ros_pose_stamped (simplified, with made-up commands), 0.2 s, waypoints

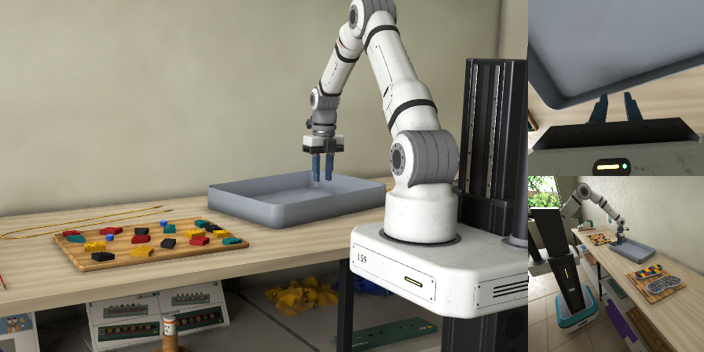R -80 -573 127, 0 -1 -100, -100 3 0, 30. Base. Camera 978 1013 492, -47 -86 -19, -88 48 1
pose: {position: {x: -0.0800, y: -0.5729, z: 0.1275}, orientation: {x: 0.695, y: -0.719, z: 0.002, w: 0.004}}
gripper: {position: 0.0296}
base: {forward: 0.0000, left: 0.0000, turn_left: 0.000}

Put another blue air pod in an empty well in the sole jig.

pose: {position: {x: -0.0243, y: -0.5873, z: 0.1273}, orientation: {x: 0.695, y: -0.719, z: 0.004, w: 0.002}}
base: {forward: 0.0001, left: 0.0000, turn_left: 0.000}
